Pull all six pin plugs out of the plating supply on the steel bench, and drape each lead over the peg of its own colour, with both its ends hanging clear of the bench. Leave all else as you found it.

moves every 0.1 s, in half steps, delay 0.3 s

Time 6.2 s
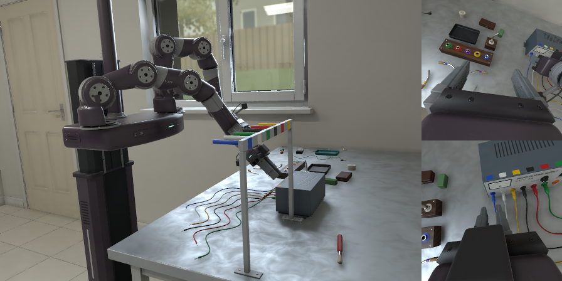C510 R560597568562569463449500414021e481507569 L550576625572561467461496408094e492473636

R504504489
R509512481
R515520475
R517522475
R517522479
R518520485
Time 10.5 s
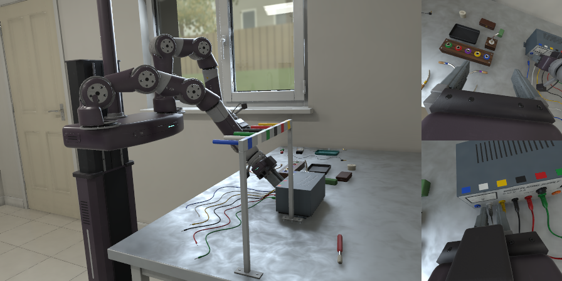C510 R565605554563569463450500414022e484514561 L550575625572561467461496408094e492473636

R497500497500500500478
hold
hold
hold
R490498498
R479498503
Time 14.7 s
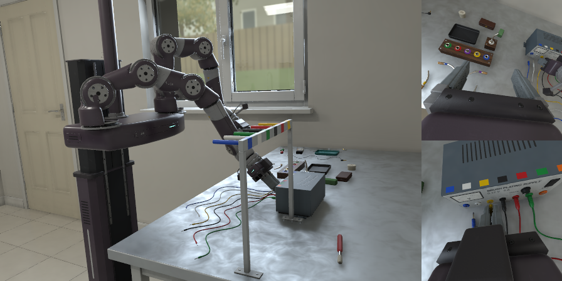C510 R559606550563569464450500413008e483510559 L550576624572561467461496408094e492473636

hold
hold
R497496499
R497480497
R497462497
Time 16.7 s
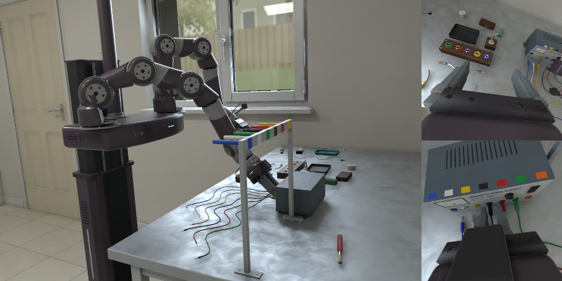C510 R558606542562569463450500414022e484508555 L550575625572561467461496408094e492473636

hold
hold
hold
hold
hold
hold
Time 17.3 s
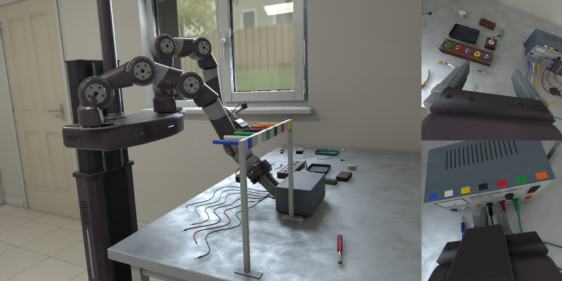C510 R558606542562569464450500414021e484508554 L550575625572561467461496408094e492473636

R488500499
R478498506
R466500511498502501500
R457504516
R462512513
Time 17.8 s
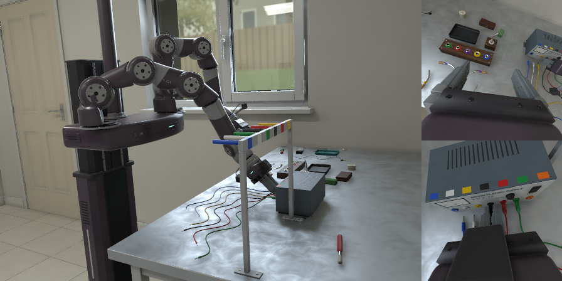C510 R558605542563569464450501413008e484508554 L550576625572561467461496408094e492473636

R481522507
R496522502500500500515
R500512500
hold
hold
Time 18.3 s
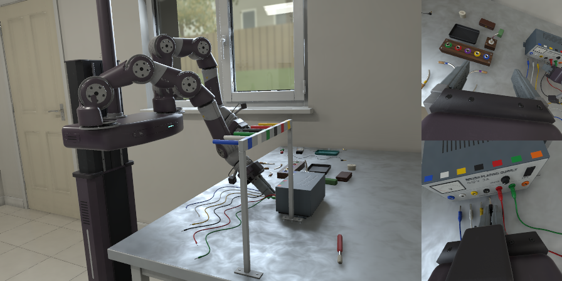C510 R551608545562569463449500414008e482509557 L549575625572561467461496408094e492473636

R496488500
R497472499
R497456497
R493446490e485452491
R490456478e485460482
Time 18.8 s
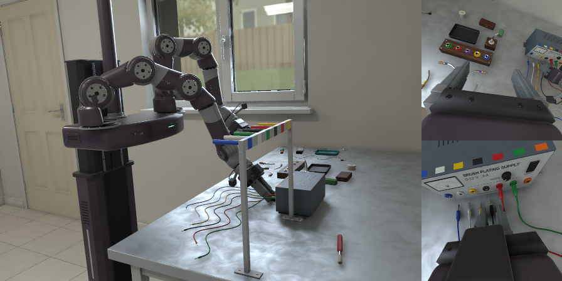C510 R552609545562569463449500414023e482510557 L550575625572561467461496408094e492473636

R488480464e494480477
R493506461e503502477
R509520472
R518526481
R520522486
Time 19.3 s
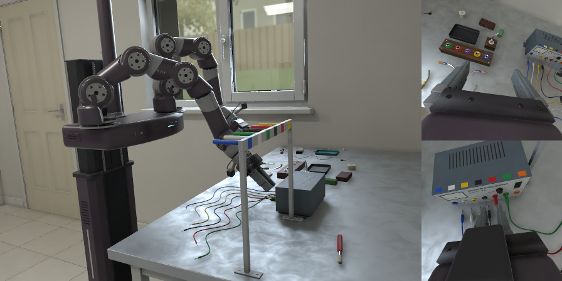C510 R550599541563569464450500414023e479500554 L550575625572561467461496408094e493473636

R515516489
hold
hold
hold
hold
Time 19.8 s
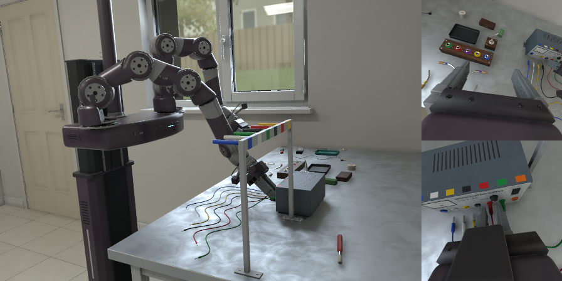C510 R554605536562569463449500414022e482507551 L550575625572561467461496408094e492473636

hold
R497498499500500500478
hold
hold
hold
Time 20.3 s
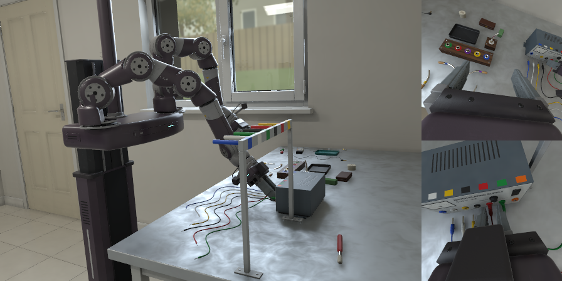C510 R554606536563569463450500414022e482507551 L550575625572561467461496408094e492473636

R489498501
R478498506
R466500513
R459504517
R465512514
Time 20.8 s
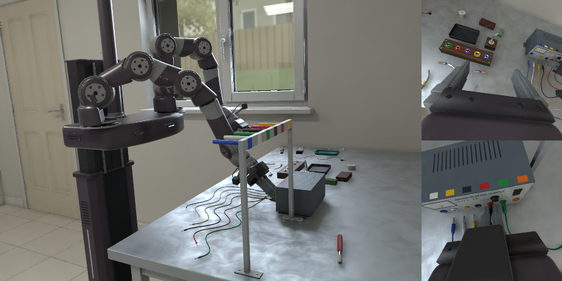C510 R555606537563569464450500413008e482507551 L550576625572561467461496408094e492473636

R483520506
R494522501501500502515
hold
hold
hold
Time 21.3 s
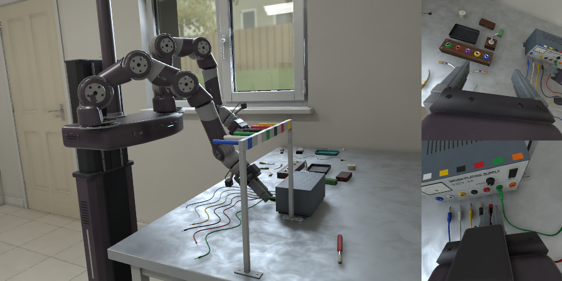C510 R548609539562569463449500414008e480508554 L549575625572561467461496408094e492473636

R497488499
R497472499
R498456496
R494446492
R490456478
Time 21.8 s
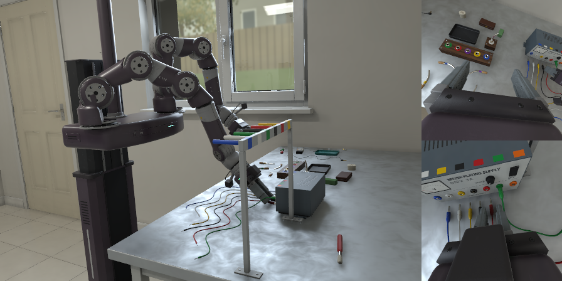C510 R548608540562569464450500414023e480508554 L550575625572561467461496408094e492473636

R486480465
R491504462
R508520470
R519526480
R520524486
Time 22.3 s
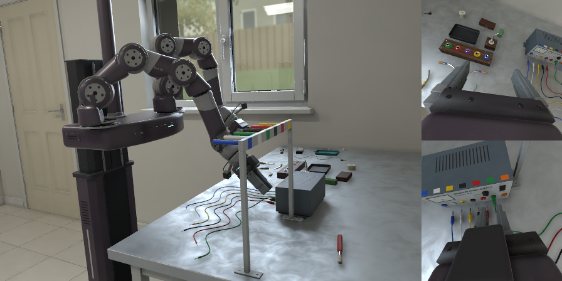C510 R546600534562569464450500414023e479498550 L550575625572561467461496408094e492473636

R514516492
R505506496502500499500
hold
hold
hold
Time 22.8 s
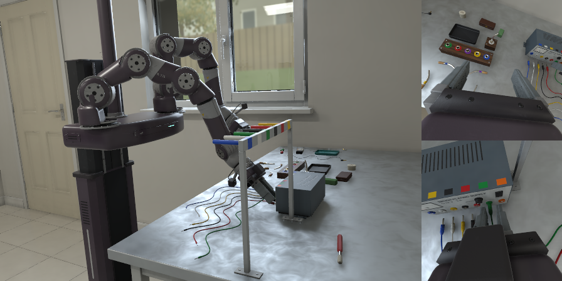C510 R551606530562570463450499414023e481505547 L550575625572561467461496408094e492473636

hold
R497498499500500500478
hold
hold
hold
R489498501
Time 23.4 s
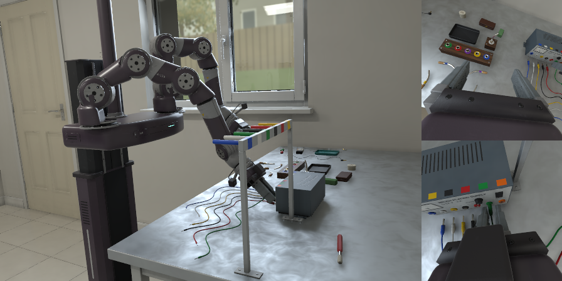C510 R551605531562570464450500413008e481505547 L550575625572561467461496408094e492473636

R478498506
R466500513
R457502517
R465510514
R483522506
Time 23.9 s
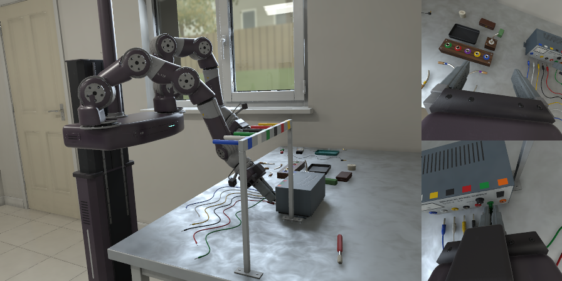C510 R551605531562569464450501413008e481505547 L550576624572561467461496408094e492473636

R496524500
R500512500
hold
hold
hold
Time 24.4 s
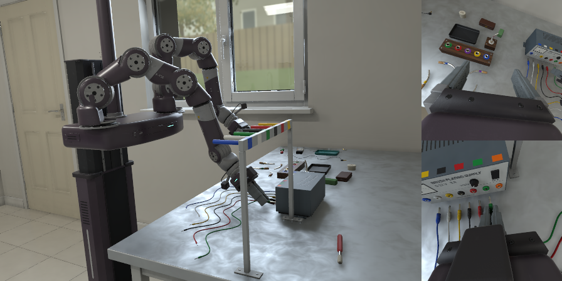C510 R544609533562570464449500414008e479507550 L550575625572561467461496408094e492473636

hold
R497498499500500500515
hold
hold
hold
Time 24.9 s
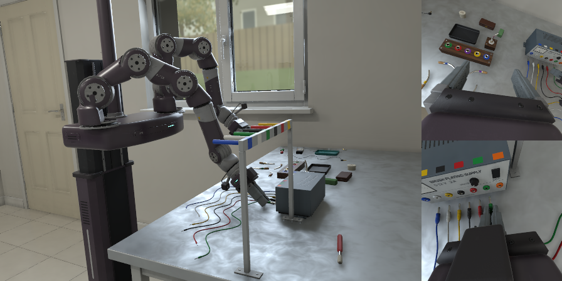C510 R544610534562570464450500414008e479507550 L550575625572561467461496408094e492473636

R497494499
R493478503
R486460504500498500500
R478448499500490500500
R476444491500480500500
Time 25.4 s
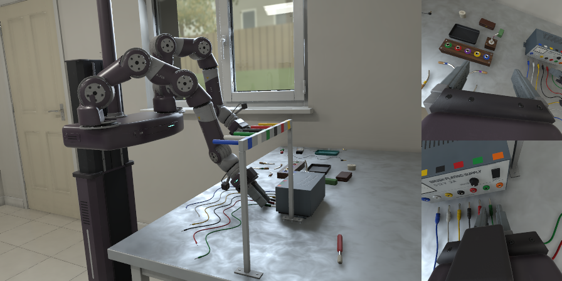C510 R544609534562570464450500414023e479507550 L550575625572561467461496408094e492473636

R476462480500470500500
R480484470499464503500
R480496465499462503500
R481498467501462502500
R479496468501460502500
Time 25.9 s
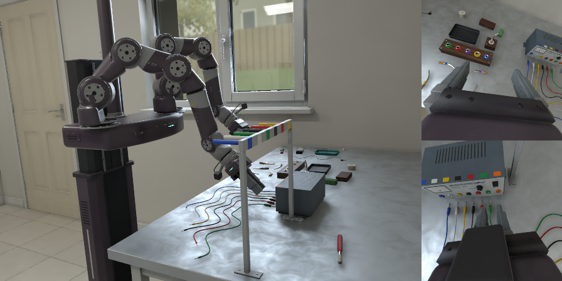C510 R540598533566570473462500408023e475494545 L550575625572561467461496408094e492473636

R479496468501460502500
R480496470501462502500
R478496471501462502500
R477494469500460500500
R479496468500460500500
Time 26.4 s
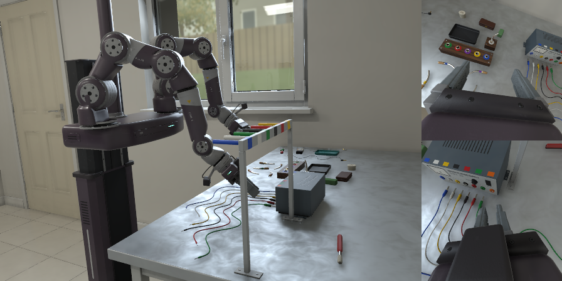C510 R535597524570571497497499400023e470491529 L550575625572561467461496408094e493473636

R477496469501460502500
R477496469501460502500
R477494469501460502500
R477494469501460502500
R475496470500460500500
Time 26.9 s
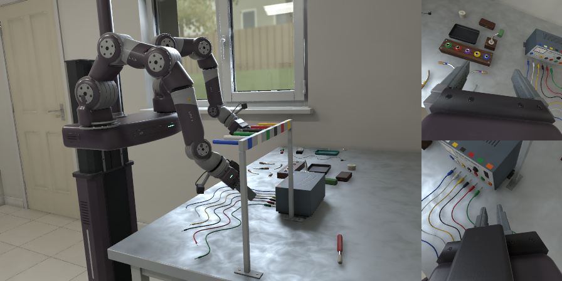C510 R530596516566572522533499405023e469490512 L550575625572561467461496408094e493473636

R474496468498460501500
R475496470499462503500
R478496471501464502500
R481496478501472502500
R486496484500480500500
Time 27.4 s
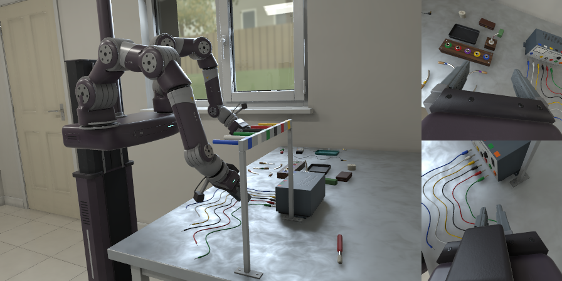C510 R524595508553573544564499423023e468491498 L550575624572561467461496408094e492473636

R492498493
hold
R498498501
hold
hold
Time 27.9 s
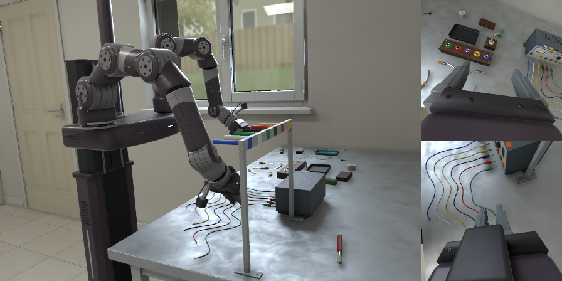C510 R519595502541573554580500440023e468493492 L550575624572561467461496408094e492473636

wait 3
R499498503
hold
R498498501
hold
hold
R503518503500498500500
R509538505
R508558507
R507564506
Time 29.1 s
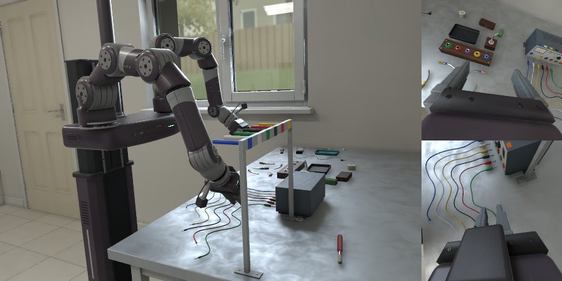C510 R519595502541573554580500439023e468493492 L550575624572561467461496408094e492473636

R502552504
R498534501
R497516499498500501500
hold
hold
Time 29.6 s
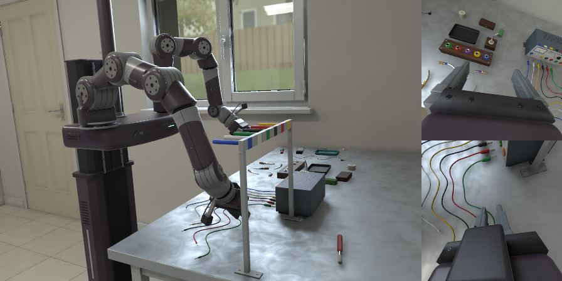C510 R522608504540573555580501441023e471507492 L550575624572561467461496408094e492473636

hold
hold
R497500499500500500478
hold
hold
hold
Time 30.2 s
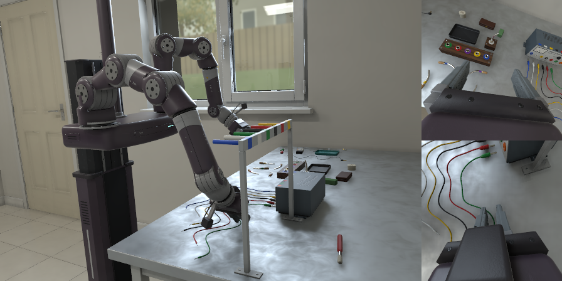C510 R522610504540573555581500441022e471508492 L550575625572561467461496408094e493473636

R495496502
R495480502
R492458502500502500500
R480430505500504500500
R467408509500508500500
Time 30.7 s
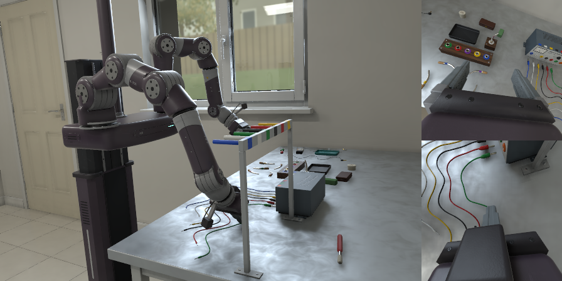C510 R522610503540573555580500441000e471508492 L550575625572561467461496408094e492473636

R461398500502510499500
R463394486502510499500
R470396463502512499500
R476400447504512498500
R479402439504512498500
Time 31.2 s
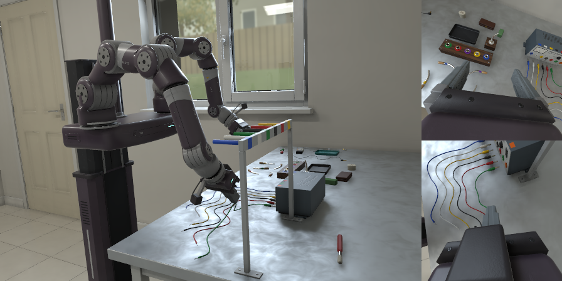C510 R516591504544573552577499436000e465488493 L550575625572561467461496408094e492473636

R481404438502512499500
R484404441503512501500
R490406450503510501500
R500408456502506499500
R507414462502504499500
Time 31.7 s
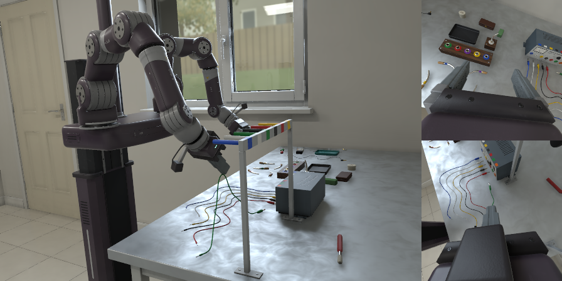C510 R510565491551572547568499427000e452467492 L550575624572561467461496408094e493473636

R513418470
R515424475
R514436483
R511452486
R506472493
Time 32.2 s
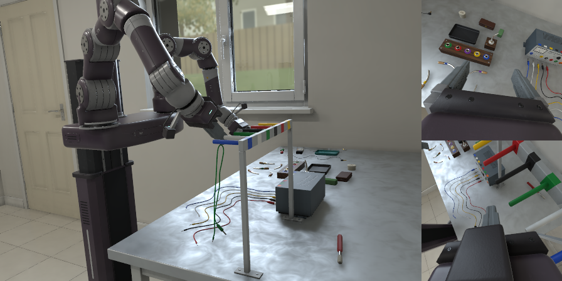C510 R510542480554571545564500423000e445456494 L550575624572561467461496408094e492473636

hold
hold
hold
hold
hold
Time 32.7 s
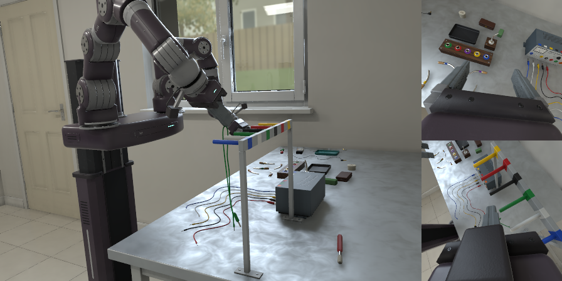C510 R513532477554571545564500423000e444454495 L550575624572561467461496408094e492473636

hold
hold
hold
hold
R508498503
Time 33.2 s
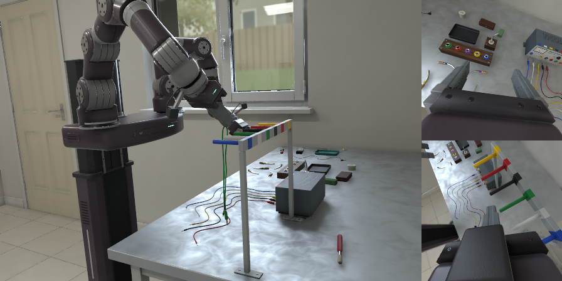C510 R513532477554571545564500423000e444454495 L550575624572561467461496408094e492473636

R518498505
R524500500
R529500491
R530498484
R531498481
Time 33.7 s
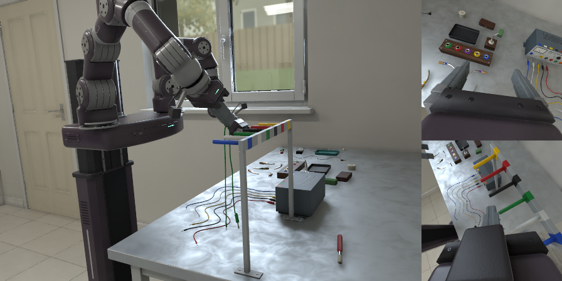C510 R515532477554571545564500423000e446454495 L550575624572561467461496408094e492473636

R535502480
R537506479
R533510481
R526512484499502498522
R514508492
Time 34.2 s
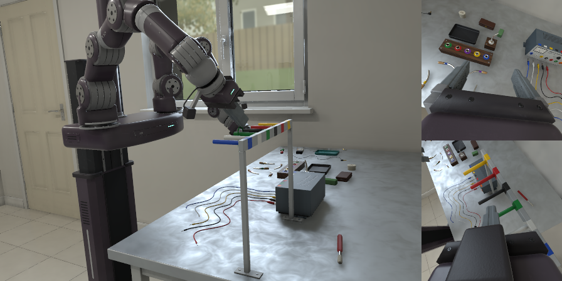C510 R523532473553571545564501423000e451460492 L550575624572561467461496408094e492473636

hold
hold
R496496502
R498490501
R498482501
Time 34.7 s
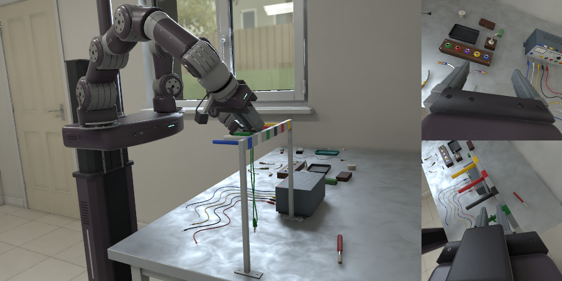C510 R529535470554571545564500423022e455466489 L550575624572561467461496408094e492473636

R498478501
R498480501
R497488499
hold
R498498501
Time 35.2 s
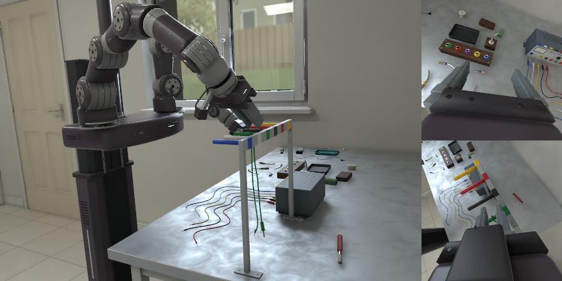C510 R529532470554571545564500423022e454464490 L550575624572561467461496408094e492473636

hold
hold
hold
hold
hold
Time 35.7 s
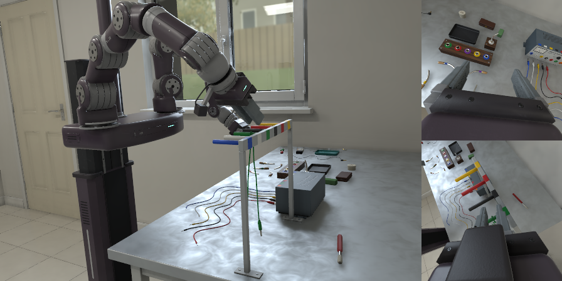C510 R529530469554571545564500423022e454464490 L550575624572561467461496408094e492473636

R479498512
R458498524
R433498537
R420506550
R435534560500496500500
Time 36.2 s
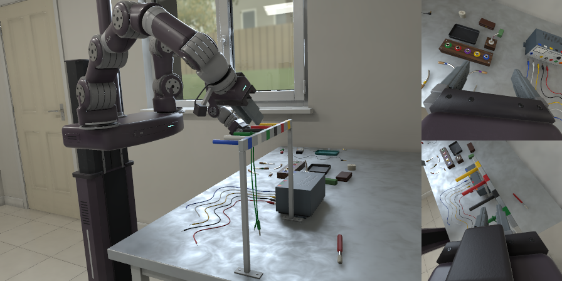C510 R528531470554571545564500423022e453462491 L550575624572561467461496408094e492473636

R462566566501492502500
R483586569499486503500
R490588570499480503500
R491588572499476503500
R491586572498476501500
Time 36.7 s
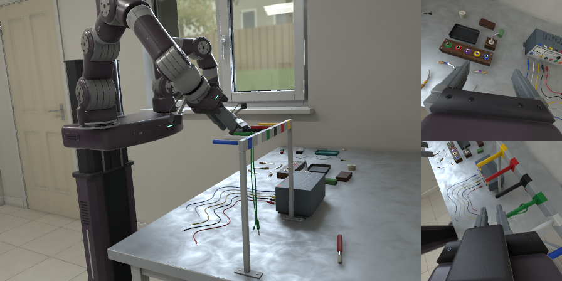C510 R513538484554571546565499424022e446454497 L549575625572561467461496408094e492473636

R489588573496478502500e537550509 Le501500502
R489586573496478502500
R491586572498476501500
R492586570498476501500
R491588568498476501500
